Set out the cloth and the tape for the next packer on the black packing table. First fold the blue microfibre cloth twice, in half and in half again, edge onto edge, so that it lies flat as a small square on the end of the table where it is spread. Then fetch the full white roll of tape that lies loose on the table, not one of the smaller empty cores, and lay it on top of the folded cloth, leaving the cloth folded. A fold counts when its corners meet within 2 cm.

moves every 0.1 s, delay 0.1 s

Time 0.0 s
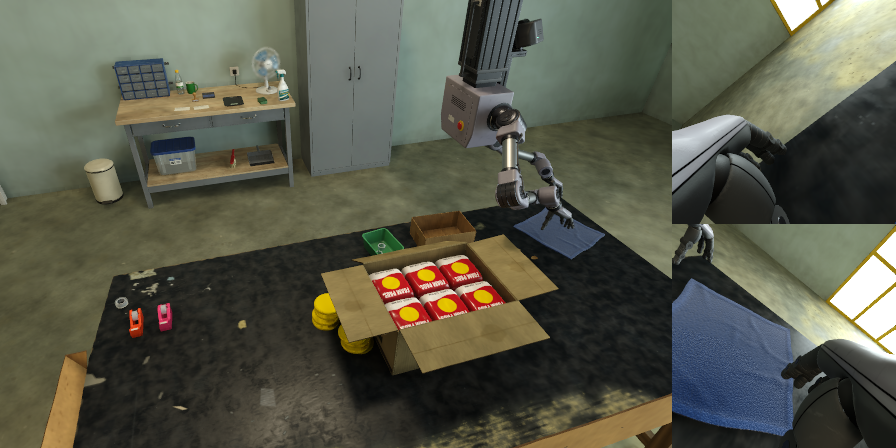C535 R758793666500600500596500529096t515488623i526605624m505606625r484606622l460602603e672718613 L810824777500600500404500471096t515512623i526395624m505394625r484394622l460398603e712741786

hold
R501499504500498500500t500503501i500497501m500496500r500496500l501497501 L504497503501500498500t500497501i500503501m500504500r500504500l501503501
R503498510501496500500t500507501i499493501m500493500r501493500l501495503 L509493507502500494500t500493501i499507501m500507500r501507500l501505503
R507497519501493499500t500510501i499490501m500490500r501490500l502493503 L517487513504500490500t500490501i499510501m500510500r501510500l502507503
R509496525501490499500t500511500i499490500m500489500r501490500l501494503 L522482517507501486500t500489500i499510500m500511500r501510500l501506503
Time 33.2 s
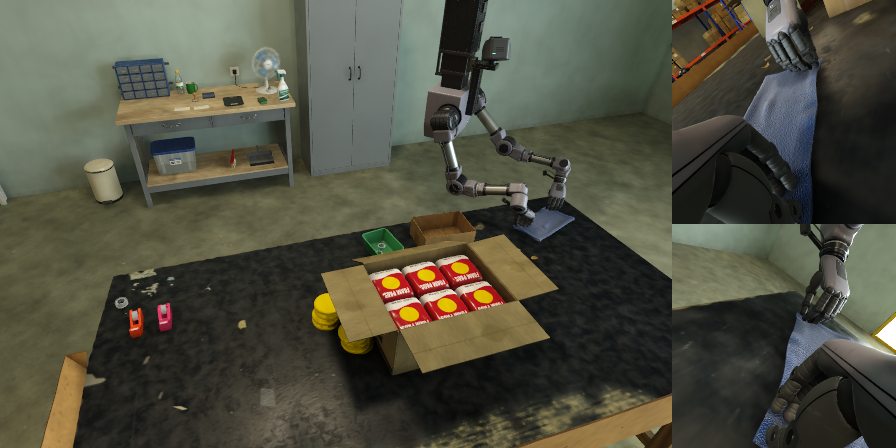C535 R741824714498599512585496553011t515533624i522560625m505560626r488560622l469561610e661783742 L796825754494600498536504593010t515465624i522441625m505440625r488440622l469440610e741761811

hold
R498503500501500501500r500499499 Lr500501499
R497503499501500502500m500497499 L500502501500499500500
R496503498t500499501 Li500500501
R494503498t500499500i500499500m500498499r500499500l500499500 L500502502
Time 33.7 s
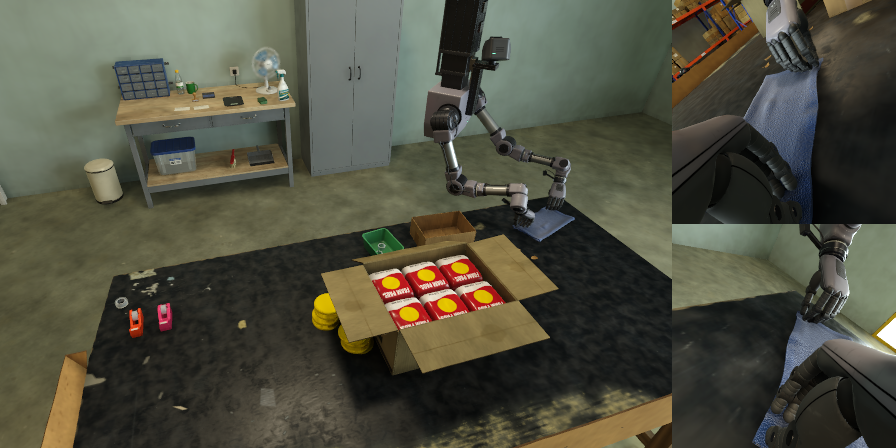C535 R741824713497599513585496553011t515533624i522560625m505560625r488560621l469561610e661783741 L796825754494600498535504594010t515466624i522441625m505440625r488441621l469440610e741761811

R494502498t500504499i500497499r500496500l501495500 Lt500502501r500500501
R495501498t501509497i500494498m500496498r501494500l501494500 L500500502m500502500
R497497499m500496499 L500496501
R499492500 L500492501501500501500i500500499
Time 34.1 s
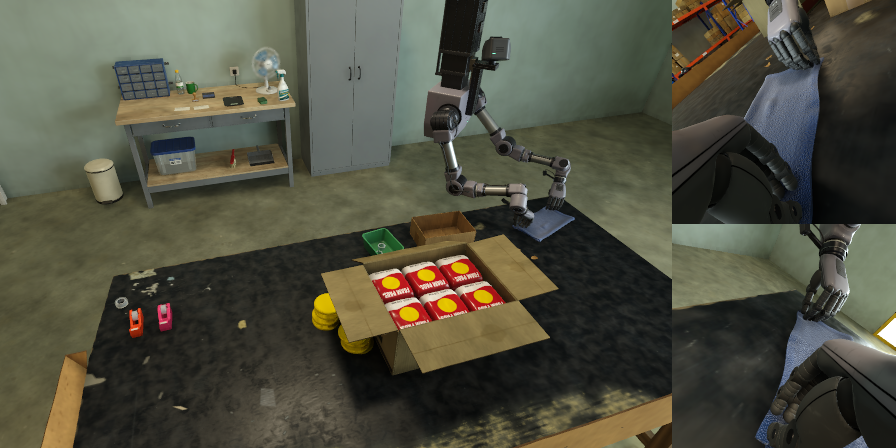C535 R740824713496599513585496553002t516540622i521556624m505558624r488556622l470556610e660783741 L797824754494600498535504594010t515466625i522441626m505442625r488440622l469440610e741762811

R500488500t500499500i500501500m500501500r500501500l500501500 L499486501500499501500t500503500i500497499m500498500r500497500l499497500
R502486499500501500500t499489502i501509501m500509501r499510501l498510501 L499479502499498502500t500505499i501494499m500493500r499494500l499494500
R503485496499503500500t499479503i502518502m500516501r499515501l497515501 L495471508499497504500t500508499i501491500m500489500r499491500l498491500
R506481492499504500500t499478502i502519501m500516501r498518500l496518500 L493461515499495506500t500510499i501489500m500488500r499490500l498490500
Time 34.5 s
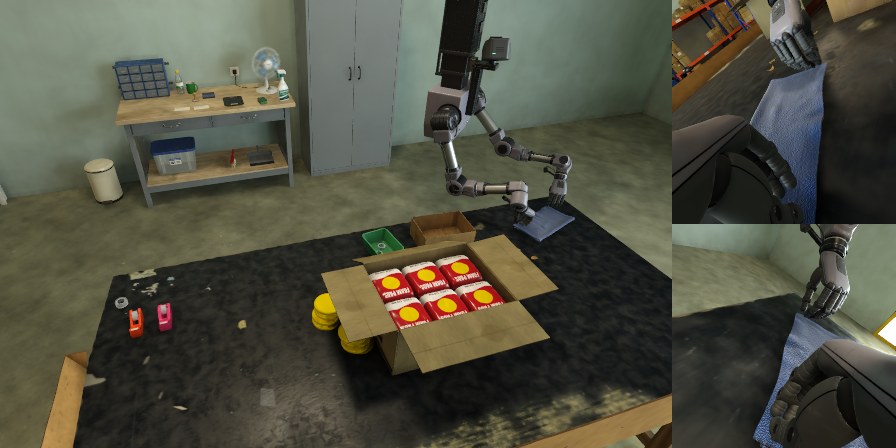C535 R740819712496599513585497552009t516537623i522560624m505561625r488560622l469561610e661783741 L796818755491600498533505594018t515470625i522437625m505438625r488437622l468435610e739764813

R509480487499504500500m500512500 L491455521499494507500t500511500i501489500m500488500r499489500l498491500
R511483483499504499500m500506500r499508499 L489456524498494508500t500510500i501490500m500490500r499490500l498490500
R512486481499504499500i500502500l499503499 L487455526498494509500
R513488480499504500500r500502500 L487456528498494509500
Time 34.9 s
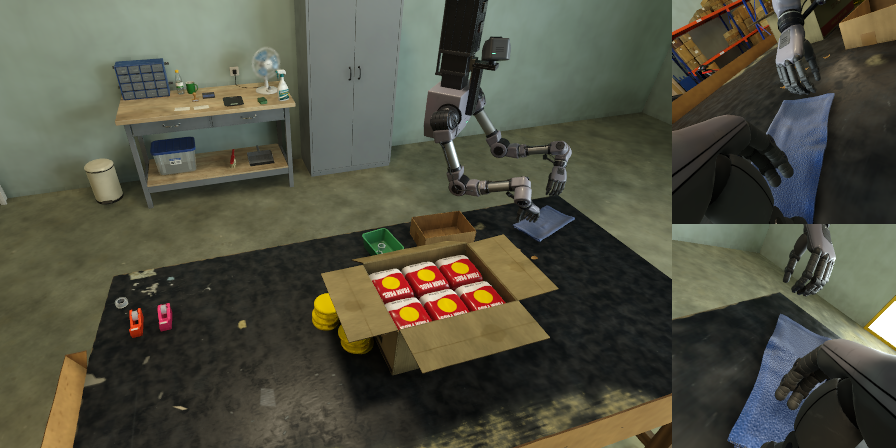C535 R744811705498599511589497546043t515518624i523576625m505576625r487576621l466576610e664780736 L791797765481598494523511597045t515483624i523423625m505423625r487423622l465422610e737770823

R514491479499505500500 L487458528498494508500
R514492478499505499500 L487458528498494508500
R513494478499504499500 L486459529499495508500
R514494478498504500500 L486458530499495508500
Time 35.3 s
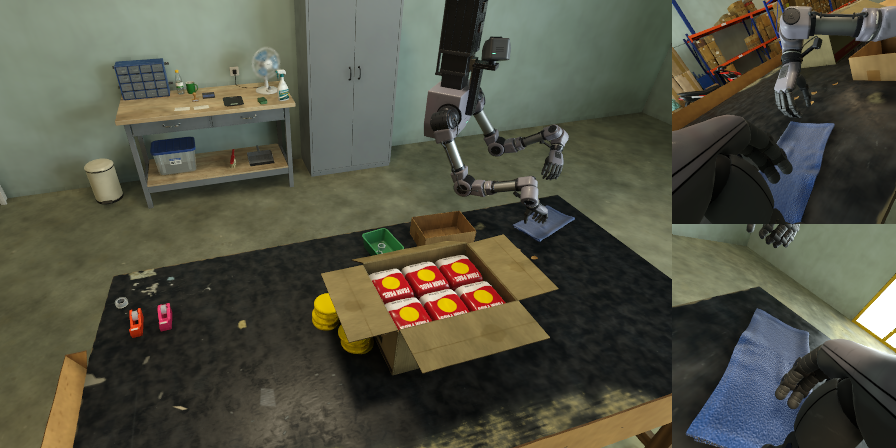C535 R749808698499599510591497541043t515517624i523576625m505576625r487577622l466577609e669776729 L785781775473596490514515598047t515485624i523422625m505422625r486422622l465421610e740772838

R515495478498505500500 L486459530498494509500
R515496478499505499500 L486458531497494509500
R514497477499504499500 L486459531498494509500
R514497477498504499500 L485459531498494508500
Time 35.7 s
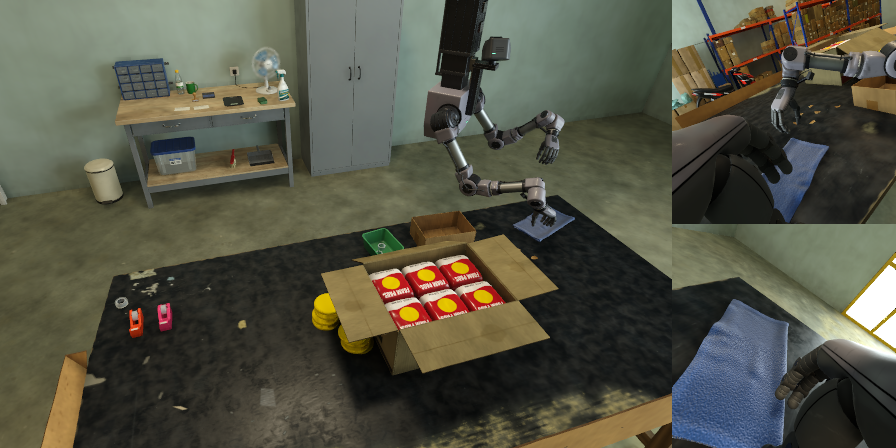C535 R755806688500600509594497535043t515517624i523576625m505576625r487577622l466577609e674771722 L779763788464592485505518598047t515485624i523422625m505422625r486422622l465421610e745768860

R514497478498504499500 L486460530498494508500
R514498478499505500500 L485459532498494509500
R513498480499504500500 L487463528498494508500
R511499484499503499500 L489471522498495506500
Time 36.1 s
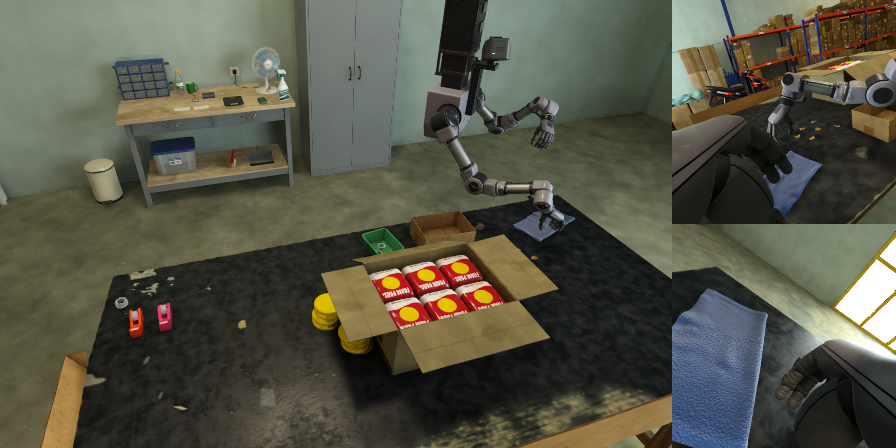C535 R761805678501600508596497529043t515517624i523576625m505576625r487577622l466577609e679765717 L772747800457588480494520598048t515485624i523422625m505422625r486422622l465421610e749751889

R506500490499502499500 L493482514498497504500
R502500495
hold
L500500500500500501500
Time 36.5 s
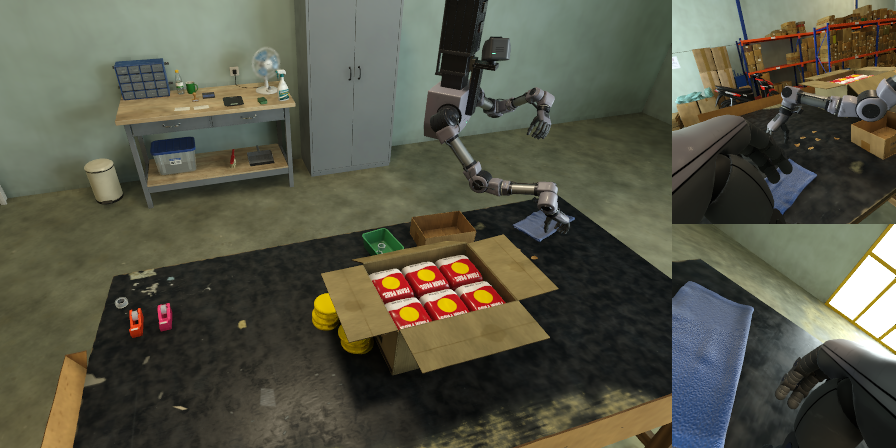C535 R764805675502600507596497527043t515517624i523576625m505576625r487577622l466577609e681763716 L770740805454586476490521597048t515485624i523422625m505422625r486422622l465421610e748742899

hold
hold
hold
B500500501
B499502509
